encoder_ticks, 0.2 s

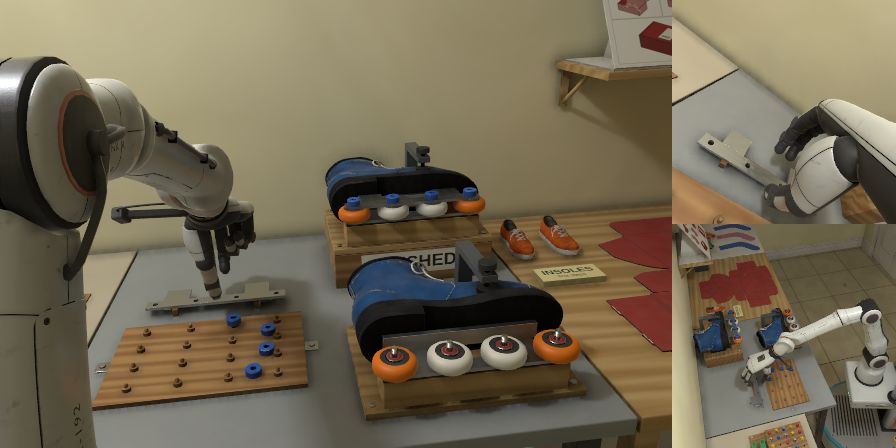R joints -11 12 103 7 22 -22, 711 162 66, 15 3 -99, 94 29 15, 49, tips 21 31 177, 33 101 178, 9 101 178, -14 57 94, -30 56 84. Torso joints 318. Base. Camera -110 -239 516, 90 20 -38, 19 -98 -5
1925,2187,3222,2122,2302,1796,49,21,31,177,33,101,178,9,101,178,-14,57,94,-30,56,84,318,0,0,2048

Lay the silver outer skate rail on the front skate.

1925,2193,3224,2154,2285,1778,44,21,33,176,33,97,177,9,98,177,-14,57,93,-30,56,84,318,0,0,2048
